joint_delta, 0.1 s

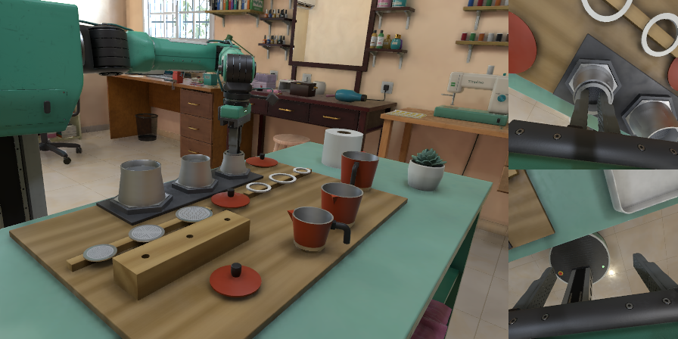R joints 108 52 -80 132 -65 100 -97, 380 -196 267, 1 0 -100, 0 -100 0, 110. L joints 101 93 -105 129 -92 88 -113, 383 452 88, 0 0 -100, 53 -85 0, 13. Torso joints 594. Base. Camera 1099 -144 337, -69 65 -31, 67 74 6

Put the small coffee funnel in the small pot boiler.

L485497491498486480501504 B500500500
